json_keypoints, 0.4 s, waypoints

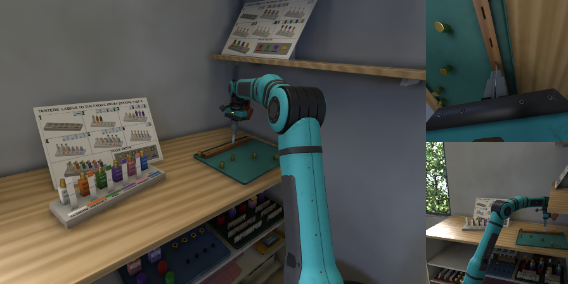R 891 -167 95, 0 0 -100, 92 40 0, 0. Camera -93 339 488, 86 -34 -38, -35 -94 5
{"arm": {"points": [891.3, -166.8, 215.2, 881.8, -170.8, 95.2, 900.1, -162.7, 95.2]}}

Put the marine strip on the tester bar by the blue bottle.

{"arm": {"points": [890.1, -165.5, 268.1, 880.6, -169.5, 148.1, 899.0, -161.4, 148.1]}}
